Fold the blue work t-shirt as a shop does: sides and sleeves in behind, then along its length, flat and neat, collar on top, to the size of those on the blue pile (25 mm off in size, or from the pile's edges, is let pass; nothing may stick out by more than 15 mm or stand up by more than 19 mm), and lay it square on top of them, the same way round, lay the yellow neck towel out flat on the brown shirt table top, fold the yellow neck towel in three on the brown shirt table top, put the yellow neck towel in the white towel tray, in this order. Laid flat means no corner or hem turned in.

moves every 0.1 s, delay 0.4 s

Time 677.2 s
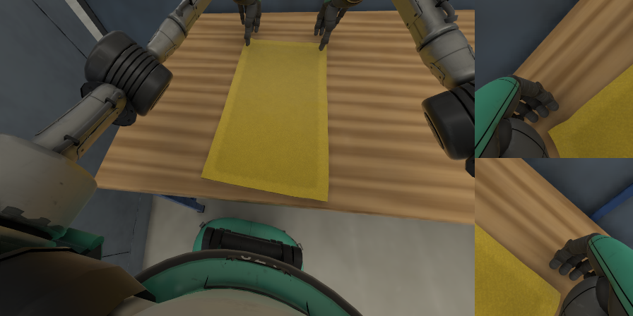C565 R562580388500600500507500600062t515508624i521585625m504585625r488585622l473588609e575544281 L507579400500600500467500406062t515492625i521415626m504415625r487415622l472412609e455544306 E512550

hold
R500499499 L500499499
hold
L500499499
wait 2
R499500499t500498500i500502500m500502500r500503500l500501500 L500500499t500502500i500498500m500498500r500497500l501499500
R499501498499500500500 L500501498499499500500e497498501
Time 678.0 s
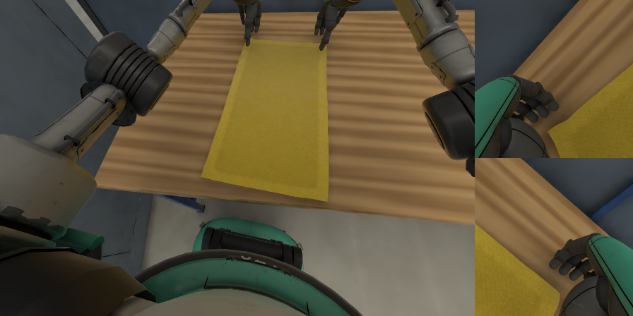C565 R562580388500600500507500600062t515508624i521585625m504585625r488585622l473588609e575544281 L507579400500600500467500406062t515492625i521415626m504415625r487415622l472412609e455544306 E512550

R499502497499501500500i500502500l500501500 L500503496l500498500
R498503497499501500500 L500503496499499500500
R499505497499501500500 L501504496498499501500
R499506498498501501500 L501505497
R500506499 L501505499
R499505499 L500505500
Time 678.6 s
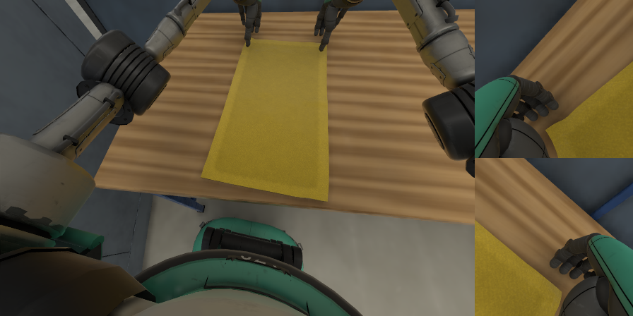C565 R561581387500600499508501600065t515507624i521587625m504587625r488588622l473590609e576544281 L507580399500600499468499405065t515493625i521413626m504413625r487412622l473410609e453544306 E512550

R500504499 L500504500
R500502500 L500503499
R500501500
hold
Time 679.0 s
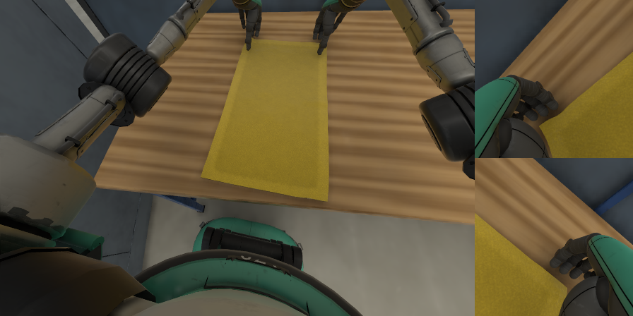C565 R561583387499600497509503600066t515507624i521587625m504587625r488588622l473590609e575545281 L508582398499600498469498405065t515494625i521413626m504413625r487412622l472410609e454545306 E512550

hold
hold
R500499499t500507500i500494500m500494500r500495500l500495500 Lt500495500i500504500m500506500r500505500l500505500
R500499498t500512500i500488500m500489500r500489500l500490500 L499500498t500489500i500509500m500511500r500511500l500510500
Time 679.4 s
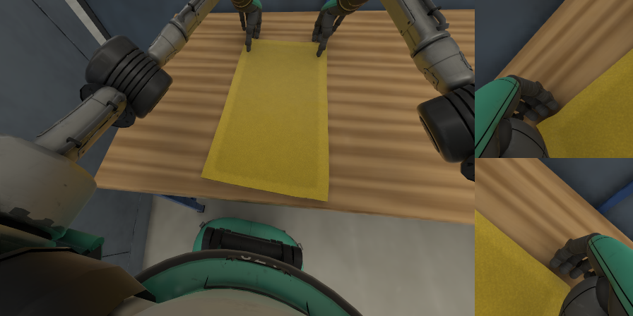C565 R561584387499600497509503600066t515506624i521587625m504587625r488588622l473590609e575545281 L508583398499600498469498405065t515493625i521413626m504413625r487412622l472410609e454545306 E512550

R499500498t500513500i500488500m500488500r500489500l500489500 L499501497t500488500i500511500m500512500r500512500l500510500
R499500498t500511500i500488500m500488500r500488500l500489500 L499501498t500489500i500511500m500512500r500512500
R500500498t500509500i500495500m500495500r500494500l500496500 L500501498t500490500i500506500m500506500r500506500l500507499
R500501497t500502500i500495500m500495500r500494500l500496500e506500498 L500501498t500492500i500506500m500505500r500506500l500504500
Rt500503500l500497500 L500501498t501493499i499506499m500503499r500507500l500507500
R500500498t501505499i500496499r500495500l500494500 L499501498t503476493i499516496m500509497r500508500l500509500
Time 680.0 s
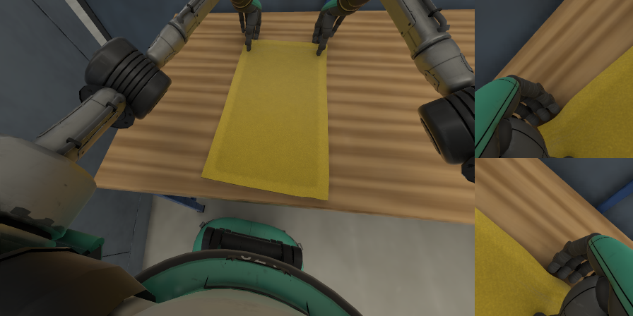C565 R561584386499600497509503600044t515517624i521576625m504576625r488578622l473579609e576546280 L507583397499600498469498405047t515485625i521422626m504424626r487423622l473421610e453546306 E512550

R499500498t502521494i500489497m500494498r500494500l500494500 L499501498t504463486i499522493m501513496r500507500l500509500
R499500498t503533488i499482495m500491497l500495500 L499501498t503474491i500515496m501510498r500505500l500507500
R500500498t502524492i499487497r500496500l500496500 L500500498t501492498i500507499m500505500r500505500l500506500
R500499497t500506499i500495500m500496500r500496500l500496500 L500499498t500499500i500505500m500502501r500505500l500505500
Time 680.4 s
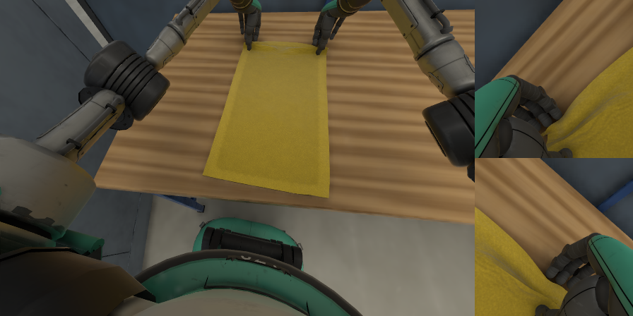C565 R561584385499600497509503600032t515522624i521570625m504570625r488570622l473573609e578546280 L507583396499600498469497405031t515477624i521431625m504431625r487432622l473428609e452547306 E512550

Rt500501501i500497500m500498501r500495500l500495500 L500499498t500501501i500504500r500505500l500505500
Rt500498501i500498500r500495500l500495500 Lt500502501i500503500m500502500r500505500l500504500
R500500500t499497501i500498500r500496500l500496500 Lt500503501m500502500l500503500
Rt499496501i500499500 Lt499504501i500502500l500502500
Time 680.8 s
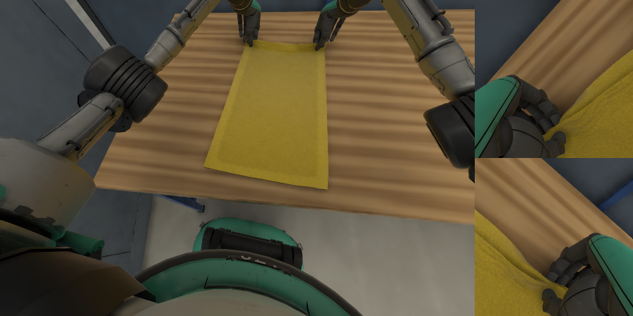C565 R560584384499600497509503600007t516540620i520561623m504563623r488564622l472566609e579547279 L507583396499600498469498405006t516461621i521440624m504439624r487439622l472437609e451548305 E512550

Rt499496502 Lt499504502i500501500m500501501r500501499
Rt499496502i500500501m500500501r500499499l500499500 Lr500501500l500501500
Rt499496502i500501501 Lt500503501r500501500l500501500
Rm500500501r500499500l500499500 Lt500502501m500501500r500502500l500502500
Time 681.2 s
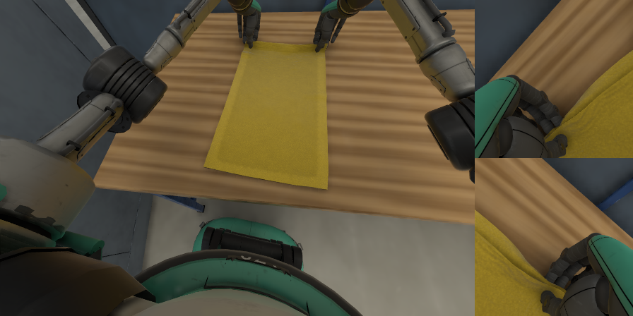C565 R561584384499600497509503600010t516537622i521560624m504562624r488559622l472561609e579547279 L507583395499600498469498405009t516465622i521441625m504441624r487444622l472442609e451548305 E512550

Rt500499500i500499500m500498500r500498500l500498500
hold
Rt500505499i500496499m500497499l500498500 Lt500496499i500504499m500502499
Rt502519494i500489496m500494498r500499500 Lt502482494i499511497m500506498l500501500
Rt504532486i499482493m501491496 Lt504469486i499518493m500509496
Rt505536480i499480491m501489495r500499500l500499500 Lt505464480i499521490m500511495r500501500
Rt505535480i499480491r500498500 Lt505464480i499521490m501511495r500502500l500502500
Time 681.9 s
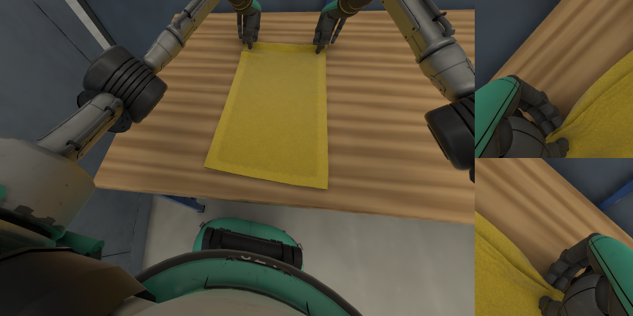C565 R561584384499600497509503600013t515533624i521560625m504561625r488556621l472558609e579547279 L507583395499600498469498405010t515467624i521441625m504442625r487447622l472445609e451548305 E512550

Ri499479491m500489496l500499500
Rt506535480r500498500l500498500 Lt506464480i500522490m501511495r500502500l500502500
Ri497478490m500488495r500498500 Li499523490m500512495r500502500
Rt505535480i493480491m500487495r500498500l500498500 Ll500501500
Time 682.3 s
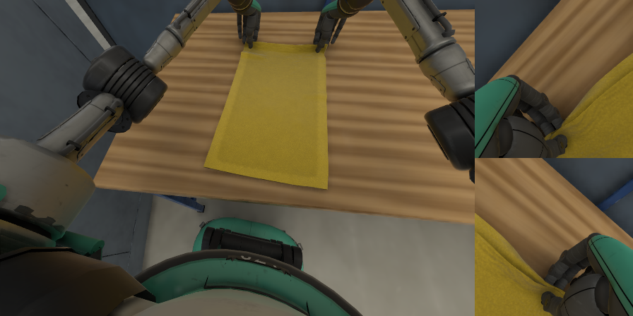C565 R560584384499600497509503600004t515539623i520557624m505558624r488555621l472557609e579547279 L507583395499600498469498405003t515463623i520444624m504445624r487447622l472446609e451548305 E512550

Rt505535480r500498500l501498500 Lt505463480i498524490m500513495r500502500l500502500
Ri495478490 Lt505462479i497524489r500502500
Rt509536480i500476489m502487494r500498500 Lt505461479m501513494l500502500
Rl500499500 Lt505460478i497524488m501513494r500502500l501502500
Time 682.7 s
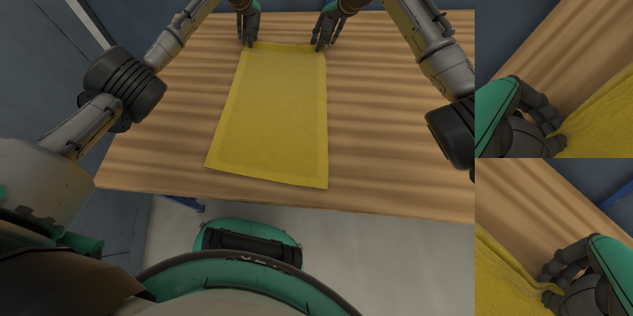C565 R560584384499600497509503600002t515540622i526556625m504558625r488553622l472555609e579547279 L507583395499600498469498405003t516463623i521445625m505445625r487450622l472448609e451548305 E512550

hold
Ri498476489
Lt506459478i498525488m503513494
R500499500501500499500m501486494l500499500 L499500500
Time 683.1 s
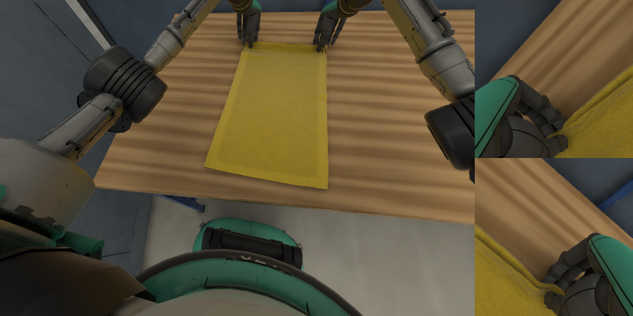C565 R560584384499600497509503600002t512540622i521557625m503558625r487551622l473553609e579547279 L507583395499600498469498405003t516464623i522446626m505446625r487452622l472450610e451548305 E512550

R500495499502500499500t508537479 L499496499501500499500
R500491497503500500500r500499500 L499491498503500499500t505458477i498526488m500514493
R500485495505500500500i497476489 L498486496505500498500
R500481493507500499500m502485493 L497481493506501498500t505458476i498527487m499515492
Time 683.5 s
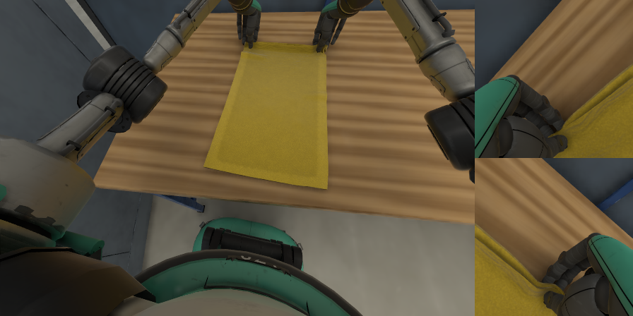C565 R560584384499600498509502600002t512540623i522556626m504558625r487550622l472552610e579547279 L507583395499600498469498405002t515464624i521446626m504447626r487453622l473451610e451548305 E512550

R499479491508500499500i497475488r500499500l500499500 L497479491508501497500
R498480488508500499500t509538478 L497479489508501497500
R498482487508500499500 L497482487508500497500
R498485487507500499500 L497484487507500498500
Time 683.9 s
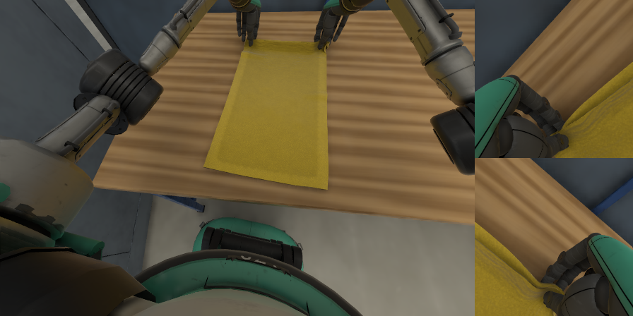C565 R560580382500600504509496600002t512540623i522557626m503558626r487550622l472552610e584549276 L507579394501600503468504405002t516464624i521446626m505447626r487453622l473451610e445550305 E512550

R498488489506500500500 L497488490505501498500m497515492
R498492492504500500500 L498492493503501499500
R499496496 L499496496
hold
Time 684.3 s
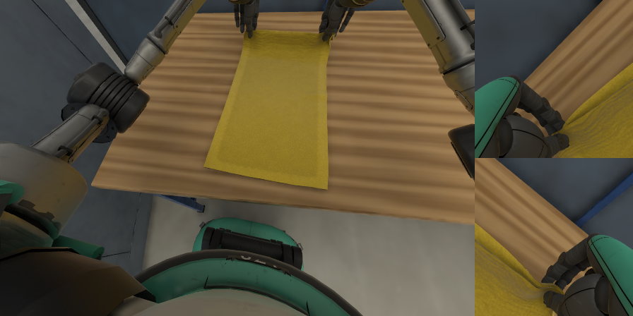C565 R560572378502599516509484598002t512540623i522557626m504558626r487550622l472551610e591552271 L506570390505599516468517407002t517463624i521446627m508447626r487453622l473451610e437555303 E512550

hold
hold
hold
B498500500
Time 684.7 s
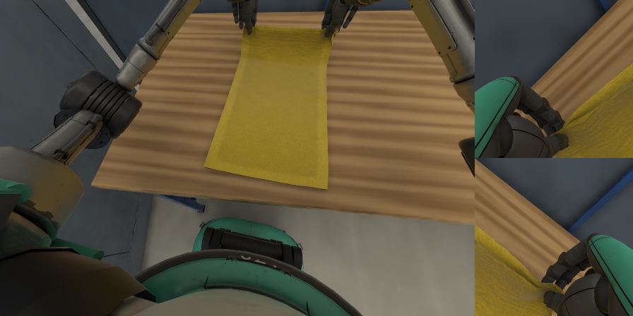C565 R559569376502598521509479597002t512540623i522557626m504558626r487550622l472551610e593553269 L505567387507598520468521408002t516463624i521445627m506447626r487453622l473451610e434555302 E512550

B489500500
B474500500
B458501499
B448501499
B445501499
